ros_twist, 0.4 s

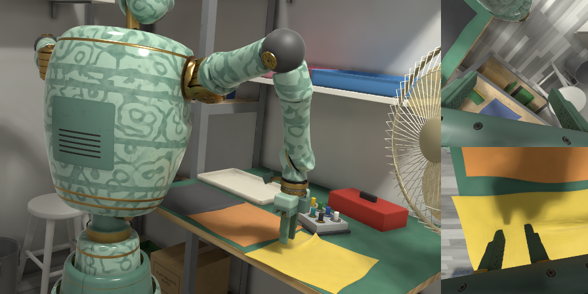R 27 -503 45, 1 1 -100, 96 -27 1, 31. L 341 169 233, 0 0 -100, 0 100 0, 110. Base. Camera -1096 -669 519, 93 30 -22, 33 -94 8

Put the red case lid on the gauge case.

right_twist: {linear: {x: 0.010, y: -0.004, z: 0.009}, angular: {x: -0.03, y: 0.01, z: 0.02}}
right_gripper: {position: 0.071}
left_twist: {linear: {x: 0.000, y: 0.000, z: 0.000}, angular: {x: 0.00, y: 0.00, z: 0.00}}
left_gripper: {position: 0.110}
cmd_vel: {linear: {x: 0.000, y: 0.000}, angular: {z: 0.000}}
